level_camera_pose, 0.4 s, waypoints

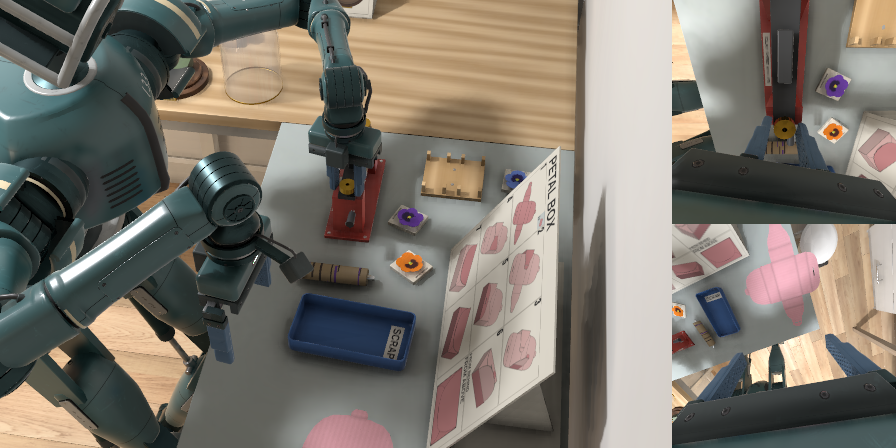R -133 938 741, 0 100 0, -31 0 -95, 110. L -12 1188 1212, 1 100 -1, 92 -1 -39, 34. Base. Camera 1305, -2 73 69, 100 3 0
R467734435500600500469500405110 L497797553501600499592499461034 B500500500

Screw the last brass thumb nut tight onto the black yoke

L497797553501600500588499453023
